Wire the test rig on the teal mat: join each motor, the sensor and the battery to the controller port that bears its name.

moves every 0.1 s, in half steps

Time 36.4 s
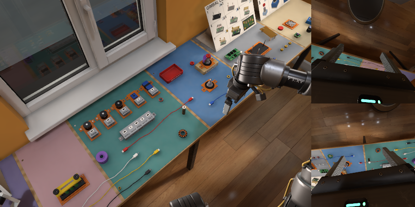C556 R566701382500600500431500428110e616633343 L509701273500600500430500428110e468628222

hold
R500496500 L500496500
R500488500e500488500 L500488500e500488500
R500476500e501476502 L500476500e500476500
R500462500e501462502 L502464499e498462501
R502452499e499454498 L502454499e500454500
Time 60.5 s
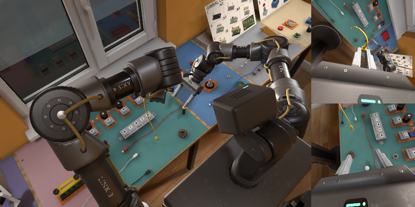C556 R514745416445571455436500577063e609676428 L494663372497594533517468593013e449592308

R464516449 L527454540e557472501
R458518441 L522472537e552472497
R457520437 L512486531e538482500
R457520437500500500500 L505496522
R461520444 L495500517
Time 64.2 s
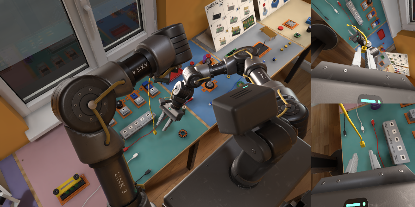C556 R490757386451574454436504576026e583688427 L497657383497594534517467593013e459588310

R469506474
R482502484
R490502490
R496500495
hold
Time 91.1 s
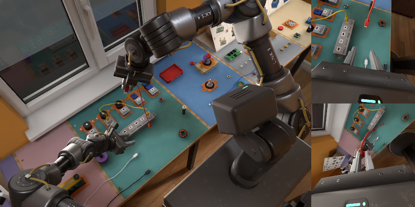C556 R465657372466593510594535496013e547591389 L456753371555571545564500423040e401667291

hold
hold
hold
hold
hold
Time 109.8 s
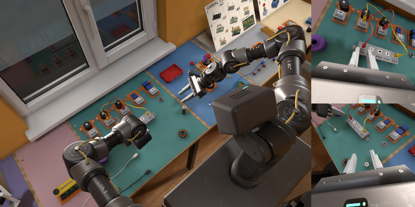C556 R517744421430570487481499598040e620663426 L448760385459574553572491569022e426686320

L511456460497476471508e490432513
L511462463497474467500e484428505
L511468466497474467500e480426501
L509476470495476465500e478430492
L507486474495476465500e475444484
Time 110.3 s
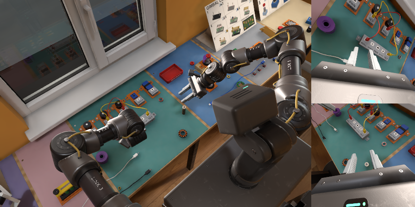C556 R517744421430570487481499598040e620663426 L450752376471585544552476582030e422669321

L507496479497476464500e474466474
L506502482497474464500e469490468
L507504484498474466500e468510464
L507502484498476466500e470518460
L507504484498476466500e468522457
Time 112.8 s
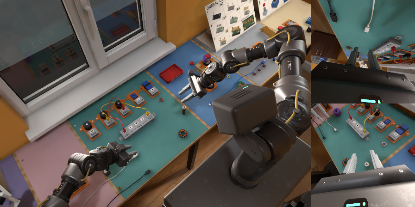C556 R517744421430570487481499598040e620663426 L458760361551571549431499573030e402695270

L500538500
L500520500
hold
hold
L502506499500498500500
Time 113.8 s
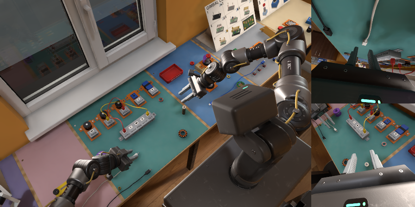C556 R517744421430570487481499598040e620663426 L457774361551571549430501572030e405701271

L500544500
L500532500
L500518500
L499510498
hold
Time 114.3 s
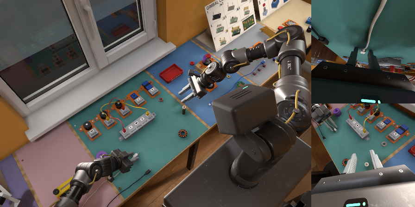C556 R517744421430570487481499598040e620663426 L457780361551571549430501572030e407705272

hold
hold
L500502500500500500470
hold
hold
hold
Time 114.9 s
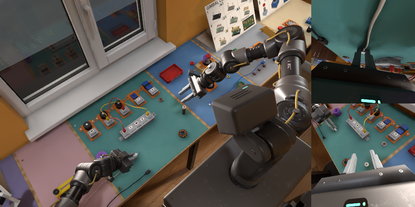C556 R517744421430570487481499598040e620663426 L457780361550571550430500571013e407705271

hold
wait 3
L503490497500502503500
L503474497499506508500
L503446497501512517500
L505424496502518524500
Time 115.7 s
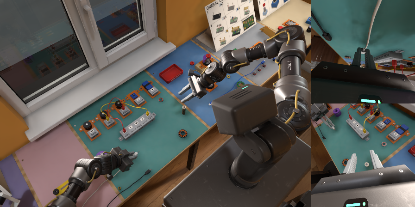C556 R517744421430570487481499598040e620663426 L458773360547574547434494575013e405702272

L506406495503522529500
L507396497501524530500e476416537
L507392497499524531500
L507392497501524533500
L507392497501524533500
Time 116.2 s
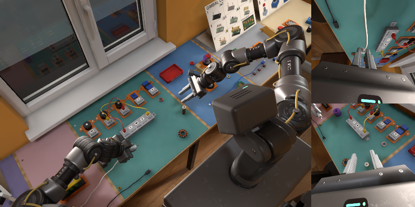C556 R517744421430570487481499598040e620663426 L459748359534585540454478586013e400682281

L506390495501526533500
L506390495501526533500e507392556
Re500502500 L505390496501526533500e514382556
L506390498501524533500e520378551
L507388497501524533500e531360545
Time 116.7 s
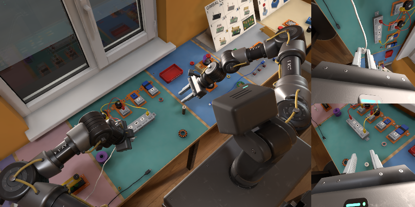C556 R517744421430570487481499598040e620663426 L461721358517592536481467592013e402656293

L507388497501524533500e543342535
L506388498501524533500e550340521
L506392498501524533500e557350508
L505396496501522530500e560366495
R496500495500498500500 L503402497500516523500e550392486
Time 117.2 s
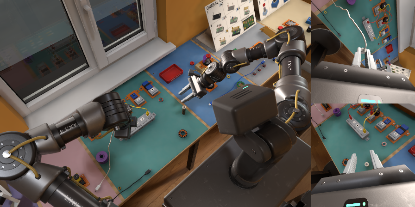C556 R517744421430570487480499598040e620663426 L462694357499593536509465593013e414619297

R491502489 L503410497500512516500e538418480
R482504481500494500500 L502422499e533428471
R475506472500492500500 L501428502e531434465
R466506464500488500500 L509432508
R460508453500484500500 L518432516
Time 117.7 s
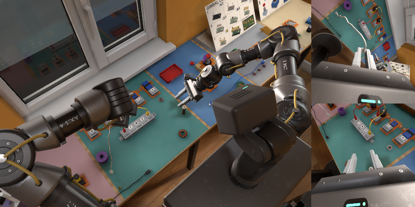C556 R511745415431570482474499596040e615664428 L463675358496593535514465593013e422601291

R453510448500482500500 L530432525
R448514442500480500500e430506515 L537434530
R446514439500480500500 L541436531
R444512437502480499500 L539442530
R447512437499480498500 L535458528
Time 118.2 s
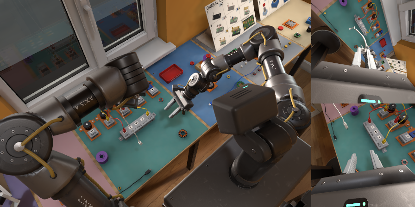C556 R498748400435570470458499591040e598666431 L472659365496594535514466593013e433592294

R444512437500478500500 L534470526
R446514439500480500500 L528486522
R447512440500480500500 L521494517
R451510442500482500500e424506495 L512500508
R456508448500482500500 L507500502
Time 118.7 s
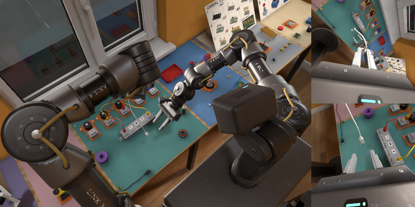C556 R485751385442570459443500582040e579669431 L478657370496594535514466593013e440590298

R463508458500486500500
R471508467500488500500
R481506477
R487502484500496500500
hold
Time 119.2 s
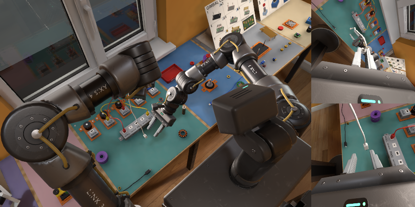C556 R480753378445570455437500577040e569671429 L478657369496593535514466593013e440590298

hold
hold
hold
hold
R500500500
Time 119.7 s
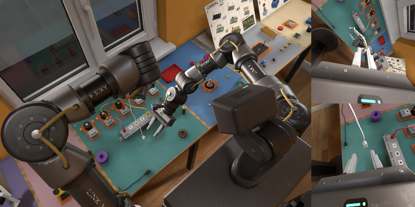C556 R480753378445570455437500577040e568671429 L478657369496593535514465593013e440590298

hold
hold
hold
hold
hold
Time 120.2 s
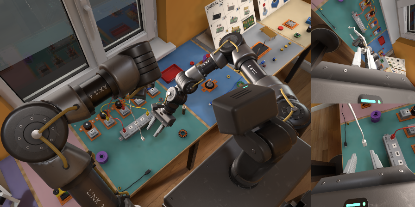C556 R480753378445570455437500577040e568671429 L478657369496593535514465593013e440590298

hold
hold
hold
hold
hold
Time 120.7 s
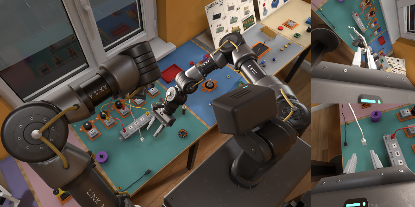C556 R480753378445570455437500577040e568671429 L478657369496593535514465593013e440590298

hold
hold
hold
hold
hold
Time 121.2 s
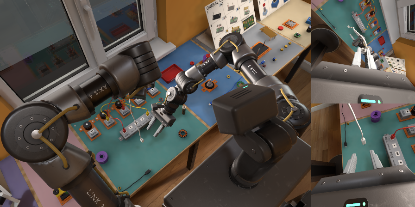C556 R480753378445570455437500577040e568671429 L478657369496593535514465593013e440590298

hold
hold
hold
hold
hold
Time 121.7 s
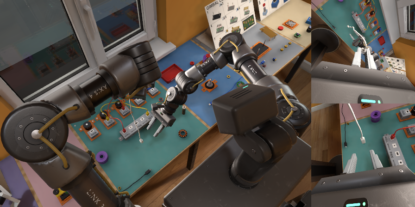C556 R480753378445570455437500577040e568671429 L478657369496593535514465593013e440590298

hold
hold
hold
hold
hold
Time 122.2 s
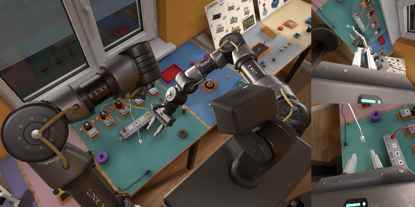C556 R480753378445570455437500577040e568671429 L478657369496593535514465593013e440590298

hold
hold
hold
hold
hold
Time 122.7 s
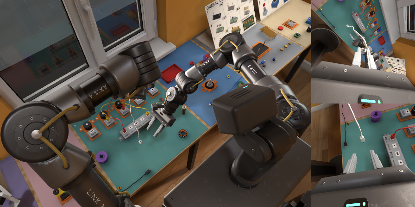C556 R480753378445570455437500577040e568671429 L478657369496593535514465593013e440590298

hold
hold
hold
hold
hold
R499500498500498500500
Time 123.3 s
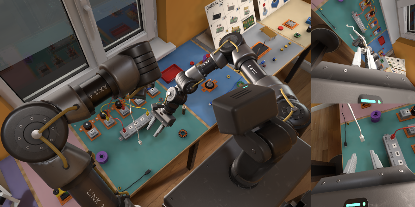C556 R480753378445570455437500577040e568671429 L478657369496593535514465593013e440590298

R495502497500496497500
R487506493502494496500
R473512486502488496500
R464516478503484495486
R456516471502484493500
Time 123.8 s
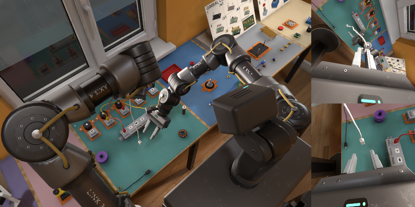C556 R474755375452573452430501571037e560671427 L478657369496593535514466593013e440590298

R455514467502486493500
R463512470502490496500
R473506476
R485502484
R492500491
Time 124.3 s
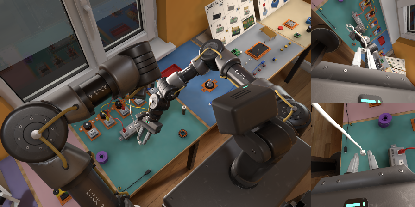C556 R467757369457575449426502567026e548672422 L478657369496593535514465593013e440590298

R497500497
R499500498
hold
R500500500500500500474
hold
hold
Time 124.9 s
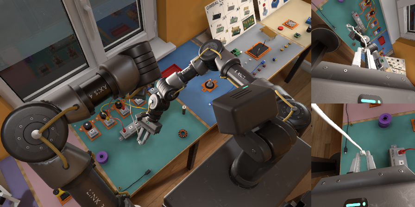C556 R466757369456575450426502567014e548672422 L478657369496593535514465593013e440590298

hold
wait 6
R499496506500504500500 L496508501501502504500
R498494514500508500500 L490520503502506509500
R497488528501518502500 L481542508501510514500e502508512
R494484541501526502500 L472558513501514520500
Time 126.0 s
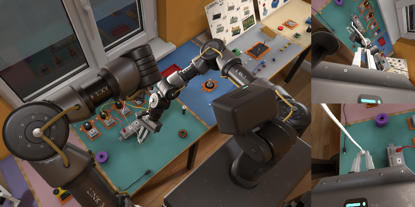C556 R466756372453575452430502571013e550672423 L476661370492593536519466592013e440591299

R493478552501534502500 L460576517502518524500
R492476557498540501500e535486515 L457586519503522529500
R492474560500542503500e531486513 L452590520502522532500
R493474562501542502500e530488512 L452592520502522532500
R493474562501540502500 L452592520502522532500
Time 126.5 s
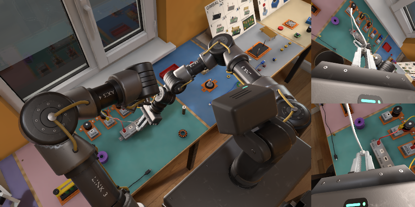C556 R464751384441574468454501589013e558669426 L466679374479589539540471587013e439599309

R493474562501540502500 L452590523502522532500
R493474562501540502500 L452592526503522529500
R494474563501542502500 L453592530503520526500e499560547
R494476563501542502500 L454592535504516525500
R496474562501542502500 L452592539503516523500
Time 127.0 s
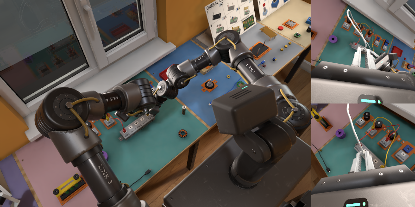C556 R463744401432573494491500600013e563667428 L453705382464581546562483577013e438613321

R498478561501540502500 L453592540502516522500
R496482562501540502500 L451594542502516522500
R495490561501540502500 L453594543503514520500e495582532
R495498561501542502500 L454594542503514520500e493584526
R496510559501542502500 L459592538502512519500e478600515
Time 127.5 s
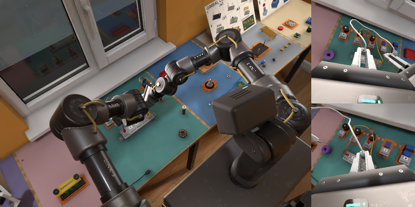C556 R462741415433572515522500598013e562665428 L443726391457574552572494569013e436634329

R496518559501542502500 L464594534501510514500e471610505
R496522559500542500500 L470590527502506509500e473606498
R495522558501542502500 L477578519502504506500e478592495
R498520558501542502500 L488556510e481570492
R499520557501540502500 L495534507e487546493
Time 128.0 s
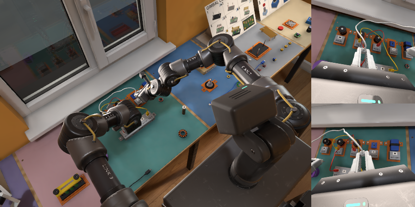C556 R461745430442571539555500583013e555670425 L435747398454570555577501564013e431658329

R500528554501538502500 L498516504
R496540547501532502500
R494556538500524500500
R493566529502514499500
R493570516502508499500
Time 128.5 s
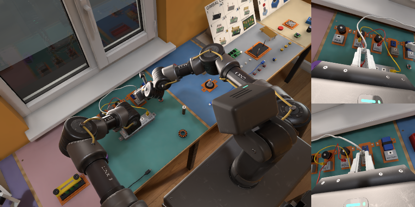C556 R460755442454571553576501565013e547678420 L435750399454569555577500564013e430660329

R496562508
R498544501
R500526500
hold
hold
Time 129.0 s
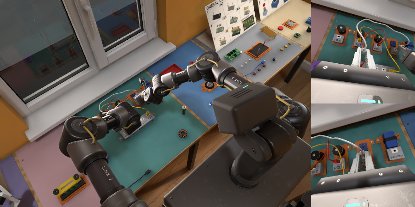C556 R459767444455571555577500564013e545684417 L435750399454569555577500564013e430660329

hold
R500500500
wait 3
R502502499
R503506497
R504510499
R503512500
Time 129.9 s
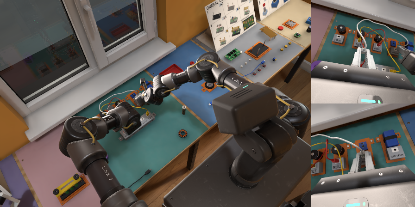C556 R459768444455571555577500564013e545685417 L435750399454569555577500564013e430660329

R500512500
R499510498
R499510498
R502514499
R502516499
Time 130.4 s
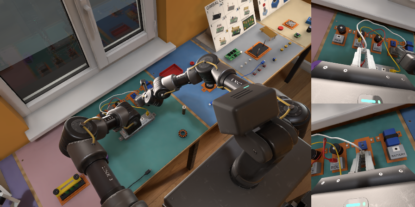C556 R459770444455570555577500564013e545687416 L435750399454569556577500564013e430660329

R502520499
R502518499
R500522500
R500524500
R500528500
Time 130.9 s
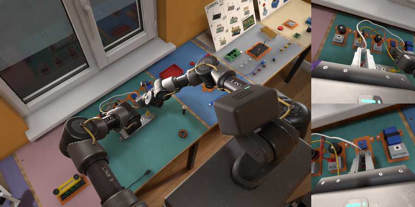C556 R459772444455570556577500563013e545688416 L435750399454569556577500564013e430660329

R500526500
R502530499 L498502501
R502534499
R498504504499500498500
R498506501496498498500
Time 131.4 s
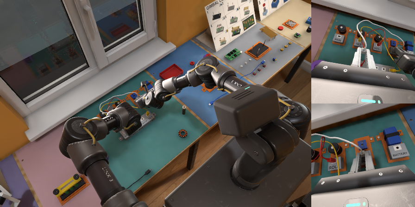C556 R459772444454568557577500563013e545689415 L435750398454569556577500564013e430661329

hold
hold
R500506500499500498500
hold
hold
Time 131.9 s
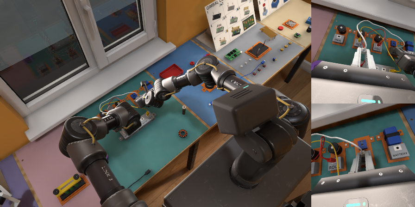C556 R459772444454570555577500564013e545688416 L435750399454569555577500564013e430660329

R500504497496498498500
R500500497
hold
R500500497499500498500
hold
